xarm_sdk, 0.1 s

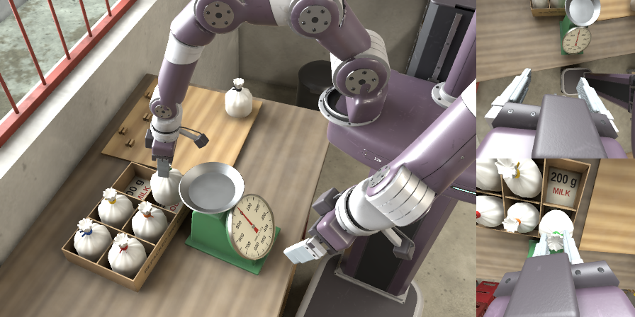R 226 -580 967, 6 -13 -99, -92 -39 -1, 30. L 391 -148 1198, -10 -46 -88, -98 21 0, 94. Base. Camera 819 -62 1862, -59 -31 -75, -46 89 -1
right.set_servo_cartesian([225.9, -580.2, 966.6, -179.7, -8.2, -66.8])
right.set_gripper_position(270)
left.set_servo_cartesian([391.2, -148.1, 1197.7, 179.8, -28.0, -102.1])
left.set_gripper_position(850)
base.move(0.0, 0.0, 0.0)

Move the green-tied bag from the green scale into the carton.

right.set_servo_cartesian([225.6, -579.6, 942.2, -179.7, -8.2, -66.8])
right.set_gripper_position(179)
left.set_servo_cartesian([391.1, -148.1, 1197.7, 179.8, -28.0, -102.1])
